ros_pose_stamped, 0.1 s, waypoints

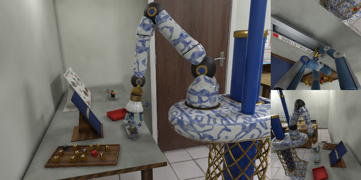R 377 -144 44, 19 1 -98, 0 100 1, 27, tips 0 28 103, 16 8 146, -16 8 146. Base. Camera 536 836 523, -18 -95 -27, -98 20 -5
pose: {position: {x: 0.3774, y: -0.1436, z: 0.0439}, orientation: {x: 0.001, y: 0.996, z: 0.005, w: 0.094}}
gripper: {position: 0.0270}
thumb: {thumb_x: 0.0000, thumb_y: 0.0284, thumb_z: 0.1026}
index: {index_x: 0.0164, index_y: 0.0083, index_z: 0.1462}
middle: {middle_x: -0.0156, middle_y: 0.0083, middle_z: 0.1463}
base: {forward: 0.0000, left: 0.0000, turn_left: 0.000}

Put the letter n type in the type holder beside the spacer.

pose: {position: {x: 0.3764, y: -0.1430, z: 0.0435}, orientation: {x: 0.002, y: 0.996, z: 0.004, w: 0.094}}
gripper: {position: 0.0122}
thumb: {thumb_x: 0.0000, thumb_y: 0.0286, thumb_z: 0.1019}
index: {index_x: 0.0049, index_y: 0.0069, index_z: 0.1414}
middle: {middle_x: -0.0038, middle_y: 0.0072, middle_z: 0.1413}
base: {forward: 0.0003, left: 0.0003, turn_left: 0.000}
